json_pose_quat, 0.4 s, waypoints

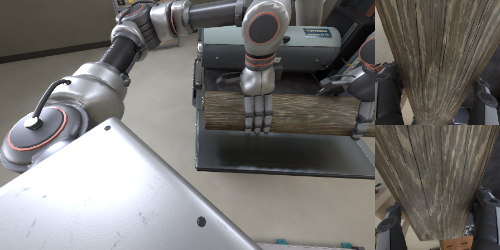R 630 -90 126, 14 -15 -98, 78 62 2, 126, tips 0 -79 142, 23 77 144, 0 77 145, -23 76 145. L 467 112 127, 11 -18 -98, 78 62 -3, 126, tips 0 79 142, 23 -78 144, 0 -77 145, -23 -76 145. Base. Camera 107 49 461, 45 40 -80, 66 -75 0
{"right": {"position": [0.630, -0.090, 0.126], "rotation": [0.097, 0.433, 0.896, -0.036], "gripper": 0.126, "thumb": [0.000, -0.079, 0.142], "index": [0.023, 0.077, 0.144], "middle": [0.000, 0.077, 0.145], "ring": [-0.023, 0.076, 0.145]}, "left": {"position": [0.467, 0.112, 0.127], "rotation": [0.088, 0.433, 0.895, -0.057], "gripper": 0.126, "thumb": [0.000, 0.079, 0.142], "index": [0.023, -0.078, 0.144], "middle": [0.000, -0.077, 0.145], "ring": [-0.023, -0.076, 0.145]}, "base": [0.000, 0.000, 0.000]}

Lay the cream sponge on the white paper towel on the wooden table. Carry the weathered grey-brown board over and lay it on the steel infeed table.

{"right": {"position": [0.629, -0.090, 0.128], "rotation": [0.102, 0.428, 0.897, -0.037], "gripper": 0.123, "thumb": [0.000, -0.057, 0.149], "index": [0.023, 0.064, 0.149], "middle": [0.000, 0.062, 0.150], "ring": [-0.023, 0.063, 0.149]}, "left": {"position": [0.467, 0.113, 0.129], "rotation": [0.090, 0.433, 0.895, -0.056], "gripper": 0.123, "thumb": [0.000, 0.059, 0.149], "index": [0.023, -0.071, 0.147], "middle": [0.000, -0.059, 0.151], "ring": [-0.023, -0.062, 0.149]}}
